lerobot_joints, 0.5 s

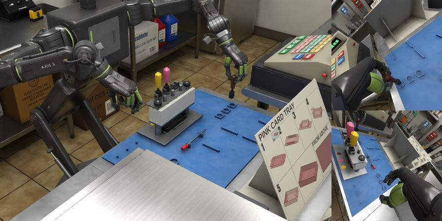R joints 106 74 -89 120 94 -66 14, 430 -250 220, 0 1 -100, 83 56 0, 37, tips 15 21 124, 24 73 125, 6 73 126, -10 40 66, -22 39 59. L joints 97 60 -96 106 65 -63 53, 539 268 141, 1 -2 -100, -100 1 -1, 16, tips 15 -30 124, 24 -61 125, 6 -61 125, -9 -40 58, -21 -40 53. Torso joints 381. Base. Camera 1179 -1021 908, -51 67 -55, 79 61 0
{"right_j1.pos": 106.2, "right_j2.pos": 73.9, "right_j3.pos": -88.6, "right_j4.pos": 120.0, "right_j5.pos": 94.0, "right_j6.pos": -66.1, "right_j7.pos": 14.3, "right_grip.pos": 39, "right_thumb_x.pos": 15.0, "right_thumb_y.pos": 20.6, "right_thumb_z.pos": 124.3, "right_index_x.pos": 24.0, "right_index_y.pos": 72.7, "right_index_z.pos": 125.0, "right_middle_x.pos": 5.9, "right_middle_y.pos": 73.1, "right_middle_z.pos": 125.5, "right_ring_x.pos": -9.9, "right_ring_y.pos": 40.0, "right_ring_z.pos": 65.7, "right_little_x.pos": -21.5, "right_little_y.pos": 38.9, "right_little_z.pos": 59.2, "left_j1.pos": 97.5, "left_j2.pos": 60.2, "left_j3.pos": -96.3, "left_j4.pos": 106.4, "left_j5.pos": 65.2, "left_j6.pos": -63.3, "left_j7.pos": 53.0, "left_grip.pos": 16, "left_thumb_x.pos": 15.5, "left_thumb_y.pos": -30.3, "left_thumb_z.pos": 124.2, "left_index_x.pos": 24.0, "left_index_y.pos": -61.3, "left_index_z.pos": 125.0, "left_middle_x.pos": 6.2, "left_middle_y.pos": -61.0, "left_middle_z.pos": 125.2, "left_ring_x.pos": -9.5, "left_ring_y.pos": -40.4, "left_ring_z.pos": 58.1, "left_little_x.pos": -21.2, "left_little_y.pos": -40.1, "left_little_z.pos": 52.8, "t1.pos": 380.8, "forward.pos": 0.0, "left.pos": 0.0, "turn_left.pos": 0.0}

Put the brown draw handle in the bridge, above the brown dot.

{"right_j1.pos": 106.1, "right_j2.pos": 73.9, "right_j3.pos": -88.6, "right_j4.pos": 120.0, "right_j5.pos": 93.9, "right_j6.pos": -66.0, "right_j7.pos": 14.3, "right_grip.pos": 39, "right_thumb_x.pos": 14.8, "right_thumb_y.pos": 19.9, "right_thumb_z.pos": 124.3, "right_index_x.pos": 24.3, "right_index_y.pos": 73.3, "right_index_z.pos": 125.0, "right_middle_x.pos": 5.8, "right_middle_y.pos": 73.8, "right_middle_z.pos": 125.5, "right_ring_x.pos": -10.0, "right_ring_y.pos": 40.0, "right_ring_z.pos": 65.7, "right_little_x.pos": -21.3, "right_little_y.pos": 38.8, "right_little_z.pos": 59.2, "left_j1.pos": 106.6, "left_j2.pos": 57.2, "left_j3.pos": -91.2, "left_j4.pos": 116.4, "left_j5.pos": 72.4, "left_j6.pos": -74.3, "left_j7.pos": 63.7, "left_grip.pos": 1, "left_thumb_x.pos": 16.4, "left_thumb_y.pos": -43.6, "left_thumb_z.pos": 120.7, "left_index_x.pos": 22.8, "left_index_y.pos": -54.0, "left_index_z.pos": 122.5, "left_middle_x.pos": 5.8, "left_middle_y.pos": -54.6, "left_middle_z.pos": 121.9, "left_ring_x.pos": -10.5, "left_ring_y.pos": -41.9, "left_ring_z.pos": 56.5, "left_little_x.pos": -21.0, "left_little_y.pos": -40.7, "left_little_z.pos": 51.8, "t1.pos": 381.1, "forward.pos": 0.0, "left.pos": 0.0, "turn_left.pos": 0.0}
